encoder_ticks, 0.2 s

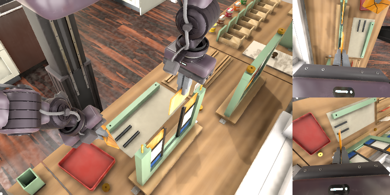R joints 74 70 -123 125 -26 -15 -39, 304 -160 187, 11 44 -89, 24 86 45, 3. L joints 106 16 -114 101 -69 11 84, 441 30 334, 0 1 -100, -100 -1 0, 3. Torso joints 946. Base. Camera 615 -325 766, -41 48 -77, 76 65 0
2887,2849,644,3469,1755,1880,1604,3,3249,2226,754,3192,1268,2176,3009,3,946,0,0,2048

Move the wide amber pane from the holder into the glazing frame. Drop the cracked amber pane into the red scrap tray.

2811,2865,652,3391,1796,1997,1410,0,3218,2181,744,3147,1288,2160,3012,0,946,0,0,2048
